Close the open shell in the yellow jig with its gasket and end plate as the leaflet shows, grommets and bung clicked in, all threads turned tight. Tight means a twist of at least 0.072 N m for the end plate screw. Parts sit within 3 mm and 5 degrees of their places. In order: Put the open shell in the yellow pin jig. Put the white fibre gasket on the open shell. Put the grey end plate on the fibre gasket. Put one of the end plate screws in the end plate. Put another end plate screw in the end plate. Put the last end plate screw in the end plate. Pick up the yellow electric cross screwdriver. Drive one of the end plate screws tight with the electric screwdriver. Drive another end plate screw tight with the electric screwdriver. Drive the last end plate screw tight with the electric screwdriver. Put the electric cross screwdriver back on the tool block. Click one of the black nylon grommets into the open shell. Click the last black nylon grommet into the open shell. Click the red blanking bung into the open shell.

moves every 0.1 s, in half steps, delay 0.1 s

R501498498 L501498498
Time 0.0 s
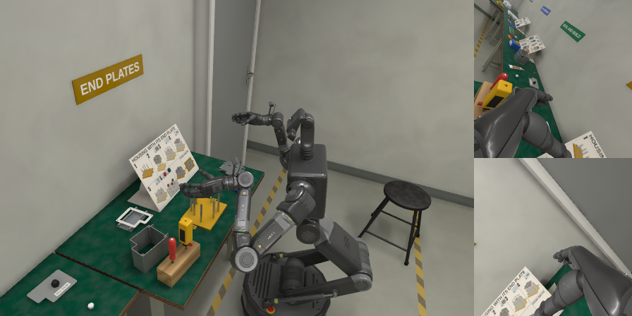C532 R515707679412514454454505589096t515488623i521606624m504606625r487607622l472604602e599773683 L467702526418513556555490583096t515512623i521394624m504394625r487393622l472396602e524749466

B501504498
B505514492
B510527485
B515540478
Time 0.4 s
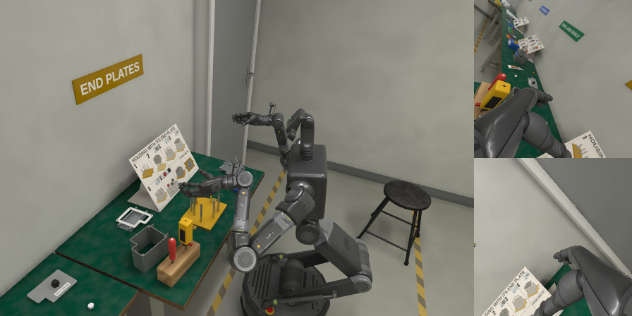C532 R516707677411513456456505590096t515488623i521606624m504606625r487607622l472604602e599773679 L464702526419513557557490582096t515512623i521394624m504394625r487393622l472396602e519749463

B519551472
B523558468
B523559467
B523558467
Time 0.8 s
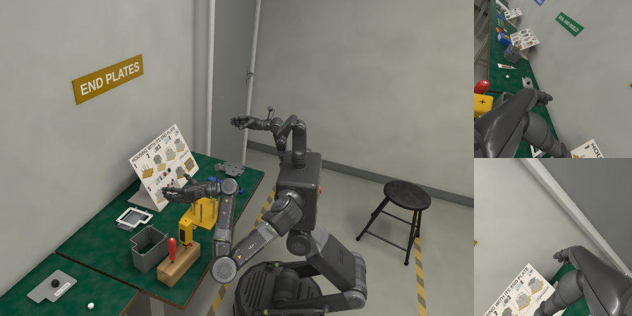C532 R511707662408514463464505593096t515488623i521606624m504606625r487607622l472604602e595773659 L447702516424513564563490577096t515512623i521394624m504394625r487393622l472396602e497749450

L502498505 B520553470
B517546474
B512534481
B508520489
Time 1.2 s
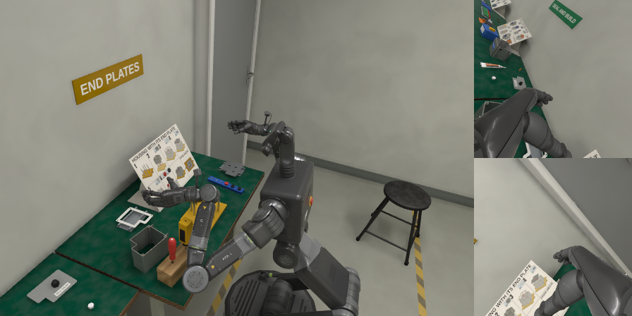C532 R507707651405514471471505596096t515488623i521606624m504606625r487607622l472604602e591773642 L432703510429513570569489572096t515512623i521394624m504394625r487393622l472396602e477749442

hold
hold
hold
hold
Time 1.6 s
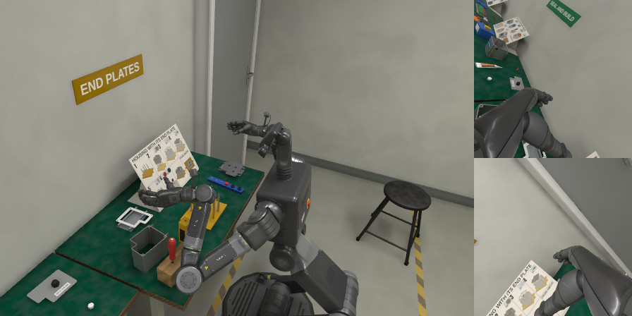C532 R508708652405513471472505596096t515488623i521606624m504606625r487607622l472604602e591773640 L432702512430513570570490571096t515512623i521394624m504394625r487393622l472396602e475749441

hold
hold
R500498500
hold
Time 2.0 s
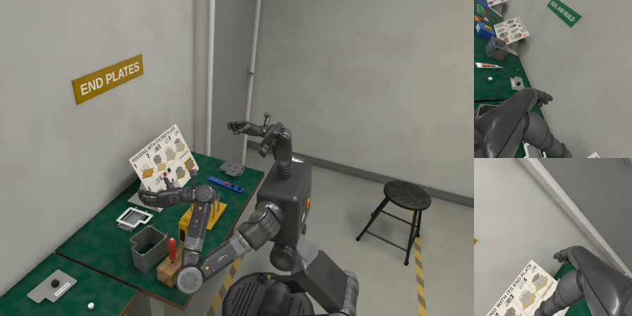C532 R507707651405514471471505596096t515488623i521606624m504606625r487607622l472604602e590773640 L431702511430513570569490571096t515512623i521394624m504394625r487393622l472396602e476749441

hold
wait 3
R498498495499498502500
R496496489496494503500
R494494484494490504500e505496504
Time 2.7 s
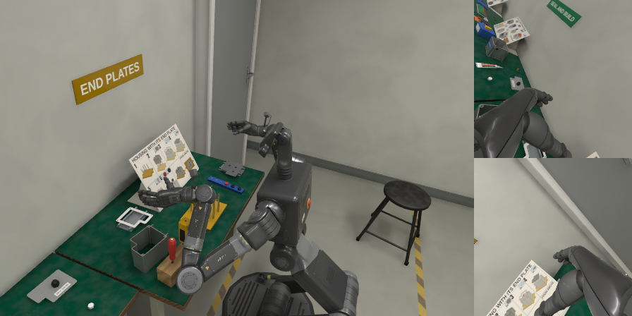C532 R507707651405513471471505596096t515488623i521606624m504606625r487607622l472604602e590773640 L431702511430513570569490571096t515512623i521394624m504394625r487393622l472396602e476749441

R493492479491486505500e508492506
R493490472488484505500e508492506
R492488467486480506500e505492504
R492486463483476507500e506492505
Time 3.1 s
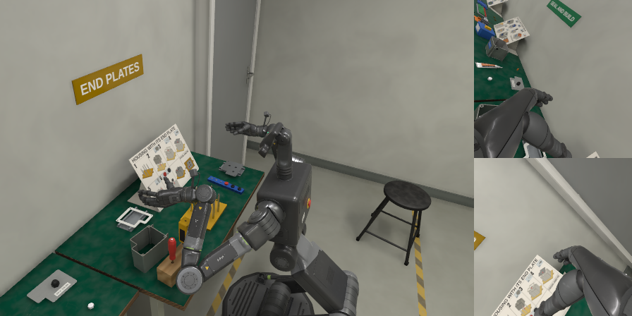C532 R506706647408508462463510592096t515488623i521606624m504606625r487607622l472604602e591772641 L431702511430513570569490571096t515512623i521394624m504394625r487393622l472396602e475749441

R491484458479474507500e508492506
R494482453476470508500e510490507
R496478449471468508500e510490507
R501474447467466508500e510490507
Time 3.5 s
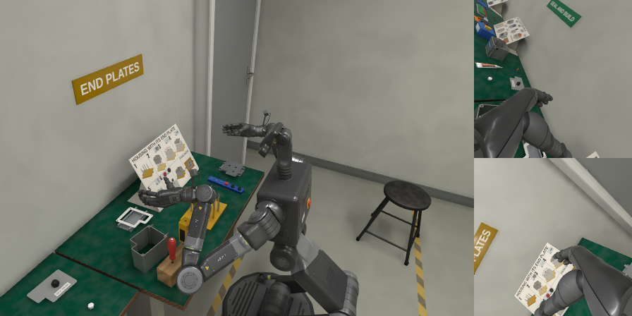C532 R504703638416497445446520582096t515488623i521606624m504606625r487607622l472604602e593771642 L431702511430513570569490571096t515512623i521394624m504394625r487393622l472396602e476749441

R505470449463464508500e512488508
R509466449456462508500e514488509
R512462452453460506500e513486511
R517458455449458504500e513484511
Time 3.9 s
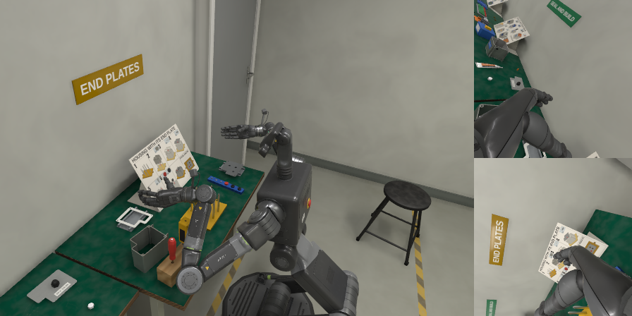C532 R506695625435473429425537554096t515488623i521606624m504606625r487607622l472604602e596767645 L431702511430513570569490571096t515512623i521394624m504394625r487393622l472396602e476749441

R520452463443456503500e513484511
R523448471437458501500e514484509
R525444481435458497500e513482511
R524442492431456495500e513480511
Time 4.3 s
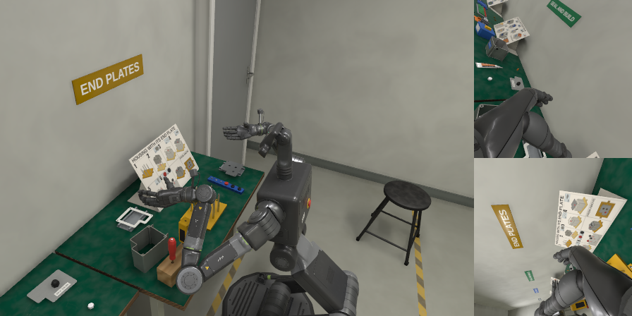C532 R511684619457443430414550511096t515488623i521606624m504606625r487607622l472604602e598764647 L431702511430513570569490571096t515512623i521394624m504394625r487393622l472396602e476749441

R522442504427456491500e513480511
R518442518423456489500e511480510
R512444530420458486500e511480510
R506448543418458482500e511478510
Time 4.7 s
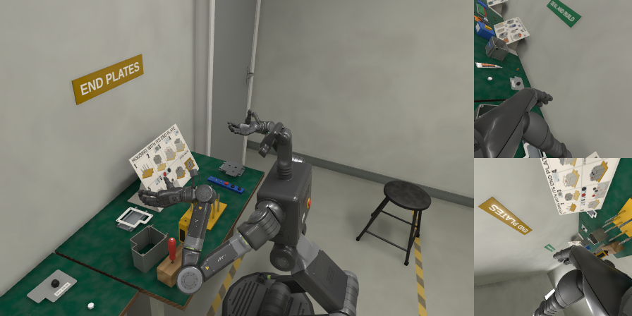C532 R516672622470415457423548459096t515488623i521606624m504606625r487607622l472604602e601759649 L431702511430513570569490571096t515512623i521394624m504394625r487393622l472396602e476749441

R499456553417458479500e513478511
R490464562413458478500e513478511
R480476568412460475500e511478510
R473486574411460472500e511476510
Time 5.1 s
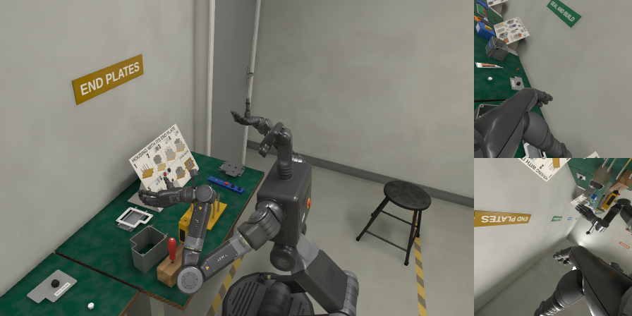C532 R514663635461408502447521418096t515488623i521606624m504606625r487607622l472604602e604754652 L431702511430513570569490571096t515512623i521394624m504394625r487393622l472396602e476749441

R468500575412462471500e509478509
R462512573413464469500e509476509
R455526569412464466500e509476509
R451536563413466464500e509474509
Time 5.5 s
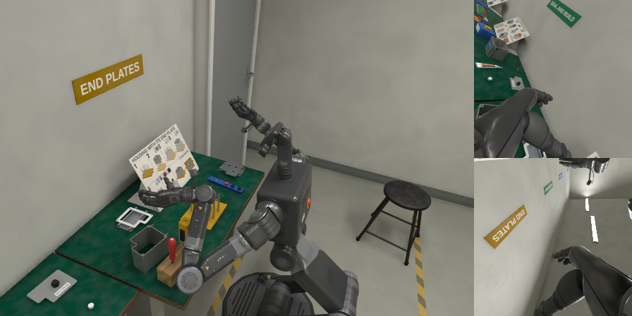C532 R506665652437433539470474408096t515488623i521606624m504606625r487607622l472604602e606749654 L431702511430513570569490571096t515512623i521394624m504394625r487393622l472396602e476749441

R453548555413468464500e507476508
R455556547415470465500
R457564534417470464500
R460566527419472465500
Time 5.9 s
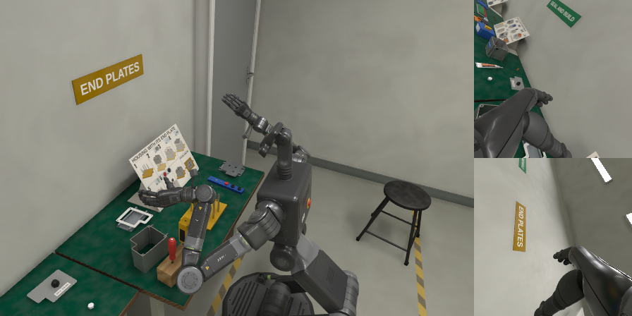C532 R496675662417475550477435428096t515488623i521606624m504606625r487607622l472604602e607745655 L431702511430513570569490571096t515512623i521394624m504394625r487393622l472396602e476749441

R465570516424474465500e508476506
R470576507431478464500e505482504
R474582498437482460500e503484504
R481584493444484459500e503486504
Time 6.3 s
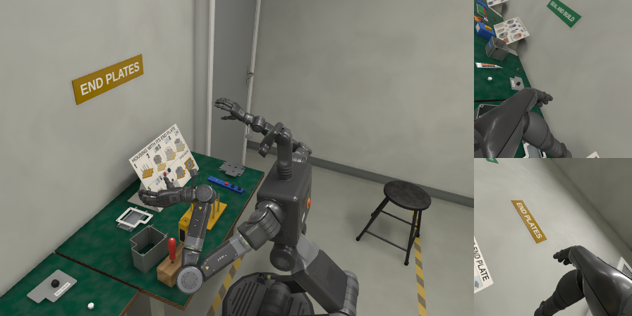C532 R488692666408521534467412465096t515488623i521606624m504606625r487607622l472604602e608740656 L431702511430513570569490571096t515512623i521394624m504394625r487393622l472396602e476749441

R488580488450484460500e503484504
R494580484455484460500
R499574479458486462500
R504572478465486463500
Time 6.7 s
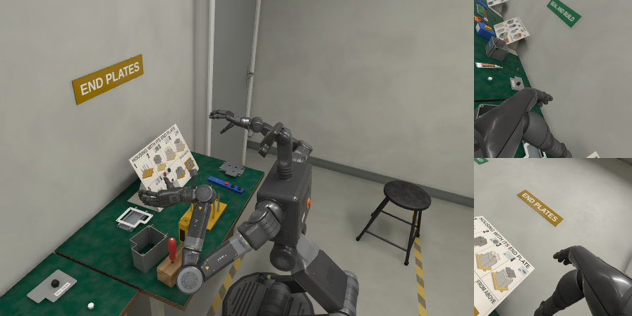C532 R486713663419558507442419494096t515488623i521606624m504606625r487607622l472604602e609736657 L431702511430513570569490571096t515512623i521394624m504394625r487393622l472396602e476749441

R509562478468486465500
R512554475471486468500e503482504
R514544476476488473500e503480504
R514538476478488476500e505484503
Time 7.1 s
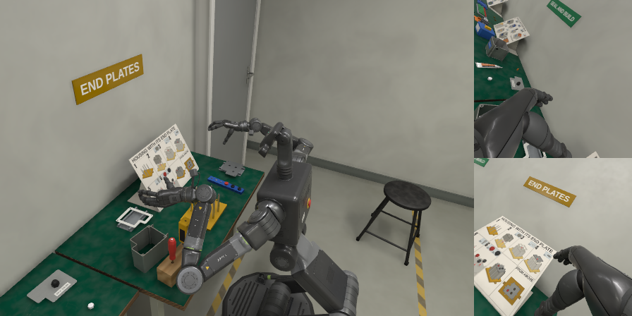C532 R488726657435575485424435504096t515488623i521606624m504606625r487607622l472604602e610733658 L431702511430513570569490571096t515512623i521394624m504394625r487393622l472396602e476749441

R515528478481490480500e501486503
R514524480484490483500e499490502
R511516483488492488500e502492501
R509512486492494489500
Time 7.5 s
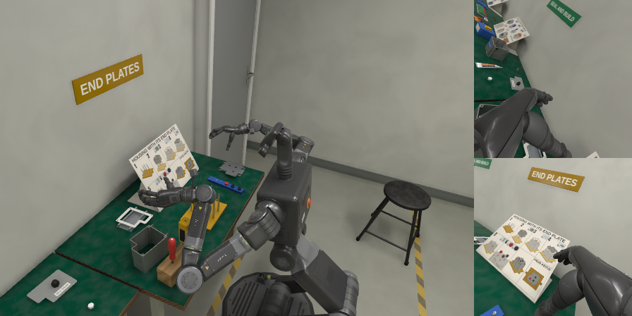C532 R491733653447580471416446506096t515488623i521606624m504606625r487607622l472604602e610731658 L431702511430513570569490571096t515512623i521394624m504394625r487393622l472396602e476749441

R507506490493496492500
R503502493
hold
hold
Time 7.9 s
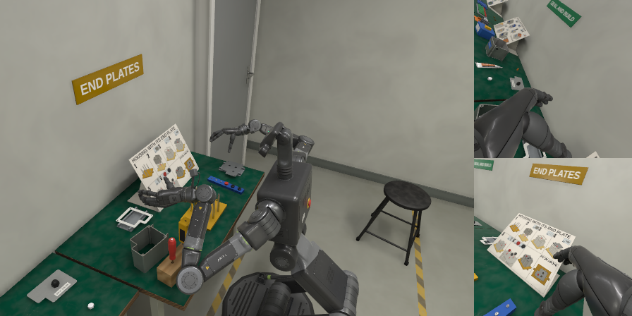C532 R492734651451581467413450506096t515488623i521606624m504606625r487607622l472604602e610731658 L431702511430513570569490571096t515512623i521394624m504394625r487393622l472396602e476749441

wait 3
R501496498
R502494496
hold
hold
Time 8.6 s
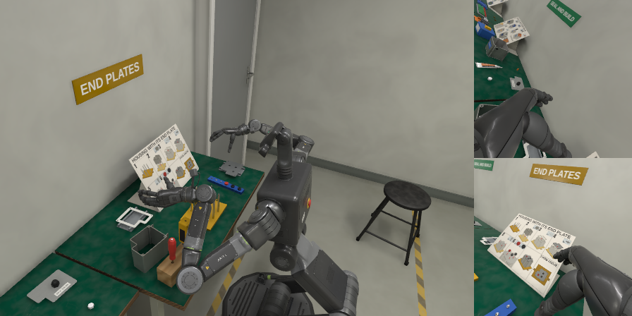C532 R492734651451581467413450506096t515488623i521606624m504606625r487607622l472604602e610730658 L431702511430513570569490571096t515512623i521394624m504394625r487393622l472396602e476749441

hold
R501496498 L501496498e500506509
R503482499e495506497 L504482497e502524541
R503464499e489506495 L504464497501500503500e509532573
R504446497501500503500e483500494 L504448497e514526594
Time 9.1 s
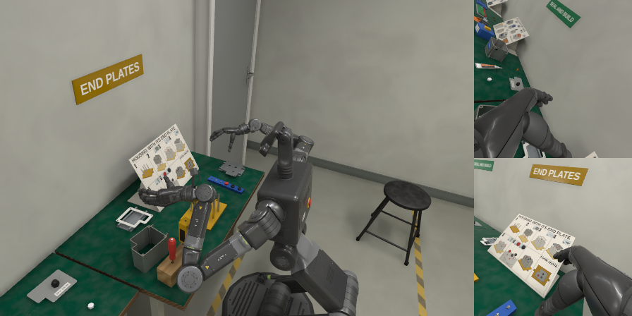C532 R493730651451581467414450506096t515488623i521606624m504606625r487607622l472604602e609731658 L432699511430512570570490571096t515512623i521394624m504394625r487393622l472396602e476752448

R502440496e483488494 L504440497e515510603
R501446498e483484494 L501446498e520498592
R500454500e486480493 L498456499e526492575
R499460497e486482493 L498462499e531490573
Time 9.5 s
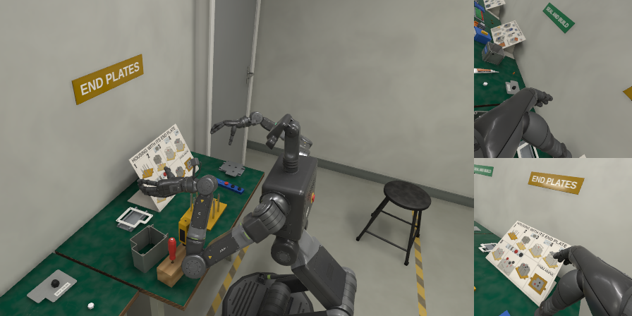C532 R493720651451580467414449506096t515488623i521606624m504606625r487607622l472604602e606728656 L432688511430512570570490571096t515512623i521394624m504394625r487393622l472396602e480753466

R499462497501500498500e484484492 L499464497e535492584
R498474499e484490488 L498474499501500498500e546498589
R498490499e487502489 L496492500e541504576
L498500499e523506544
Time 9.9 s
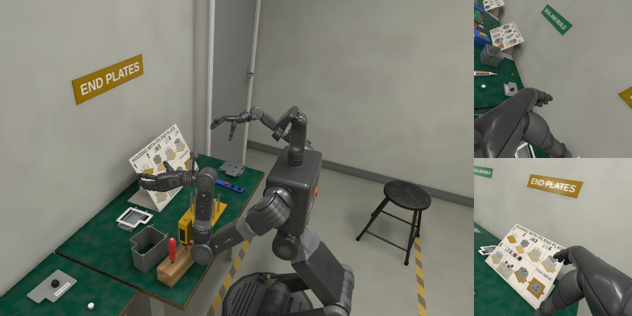C532 R493714651451581467414450506096t515488623i521606624m504606625r487607622l472604602e603726654 L432683511430513571570490571096t515512623i521394624m504394625r487393622l472396602e488752483

R499502497498500499500 Le505506518
hold
hold
R503490479502498501500t500501500i500499500m500499500r500499500l500499500
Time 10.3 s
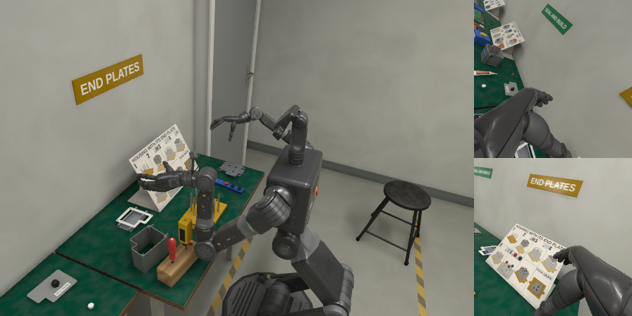C532 R492715651452581466413451506096t515488623i521606624m504606625r487607622l472604602e603727654 L431683511430513570570490571096t515512623i521394624m504394625r487393622l472396602e488753485

R506486461504494500500t500506501i500494501m500493500r500493500l500495503
R509480431509490500500t500511501i500489501m500488500r500488500l500492504
R509478409511488501500t500515501i500486501m500488500r500488500
R506476392511486501500t500513500i500488500m500488500r500488500l501493503
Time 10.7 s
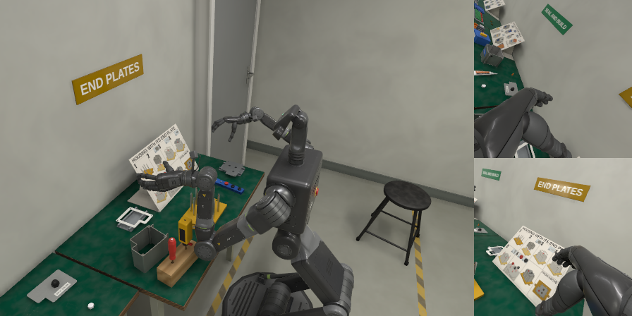C532 R494713642453582467413450500085t515497624i521596626m504597625r488597622l472598606e603726655 L432683511430513570569490571096t515512623i521394624m504394625r487393622l472396602e488753485

R503476384511484501500t500512500i500489500m500488500r500488500l501493503
R499476384511484501500t500513500i500489500m500488500r500488500l500489502
R494480384513484502500t500513500i500489500m500488500r500488500l500486501
R490482384513484502500t500510500i500488500m500488500r500488500l500488500
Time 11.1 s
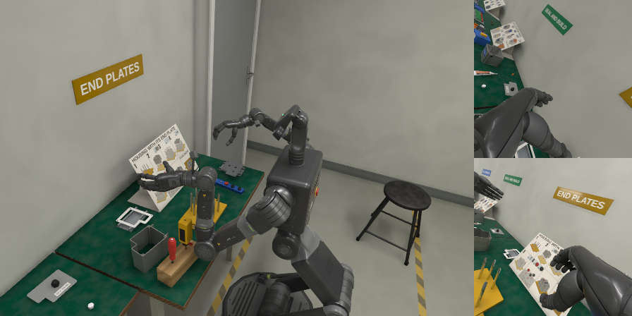C532 R494708616456585470414451485049t515516624i521579626m504580625r488580622l473583609e598721657 L432683511430513570569490571096t515512623i521394624m504394625r487393622l472396602e488753485

R486486382511484501500t500509500i500488500m500488500r500488500l500489500
R484488383510484503500t500508500i500494500m500495500r500495500l500494500
R482490382512484503500t500502500i500496500m500496500r500496500l500495500
R479492383512484503500m500499500l500496500
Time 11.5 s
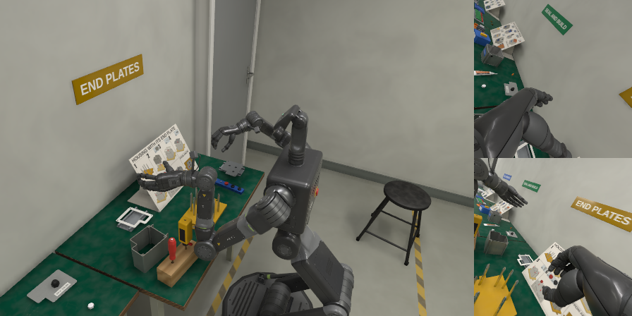C532 R492707596458586472417451474030t515525625i521569626m504570625r488570622l472573609e583723657 L431683511430513570569490571096t515512623i521394624m504394625r487393622l472396602e488753485

R475494383512484503500t500507498i500494499m500496499
R471498386512484503500t500502500i500499500m500499500
R470502388512484503500t500506499i500497499m500498500
R467504389509484504500t500498501i500503500m500501500 L501498498
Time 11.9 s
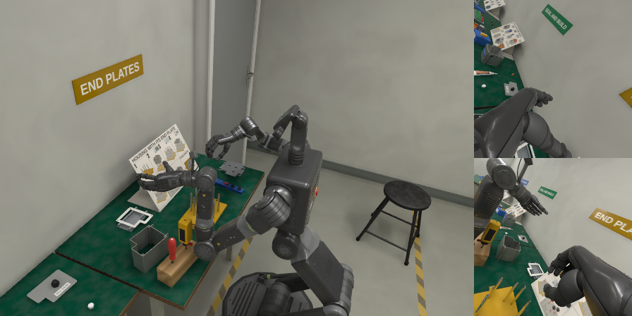C532 R486707570460588475422453459023t515528624i521565625m504567625r488568622l472570609e551724648 L431683511430513570569490571096t515512623i521394624m504394625r487393622l472396602e488753485

R467506390509484504500
R463510393511484505500
R459514391511484505500
R456520394510484507500
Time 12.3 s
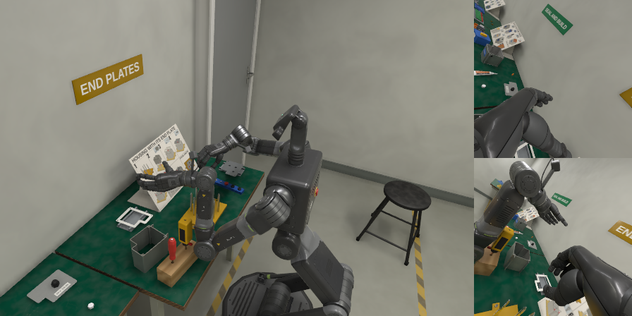C532 R479709551460589477428454448026t515526625i521567625m504568625r488568622l472570609e536724637 L431683511430513570569489571096t515512623i521394624m504394625r487393622l472396602e488753485

R454522398510484507500
R452526403510484507500
R448532406510484507500
R444540410510486507500
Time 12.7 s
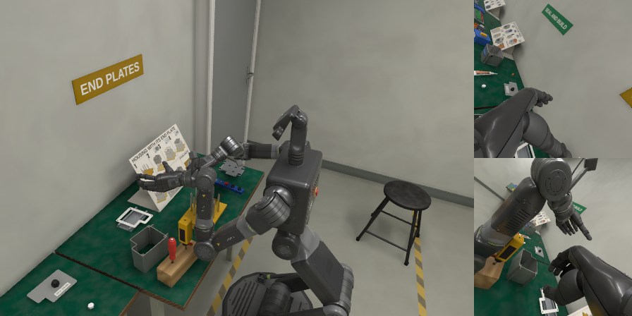C532 R469714530459589479436456437027t515526625i521568625m504568625r488568622l472570609e523723622 L431683511430513570569489571096t515512623i521394624m504394625r487393622l472396602e488753485

R441544416509486509500
R439550424507484508500
R436558431507484508500
R433566441507484508500e483496456
